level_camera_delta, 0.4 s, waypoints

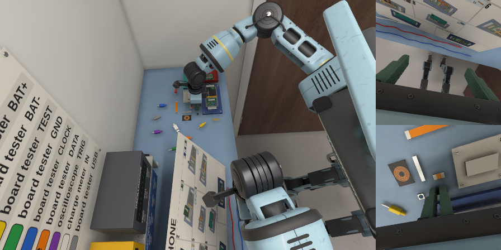R -26 782 611, -1 100 0, 3 0 100, 7. L 87 579 132, 0 100 0, -5 0 100, 110. Base. Camera 796, -7 83 55, 100 9 0

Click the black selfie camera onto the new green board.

R501492500500500500493 L500500500
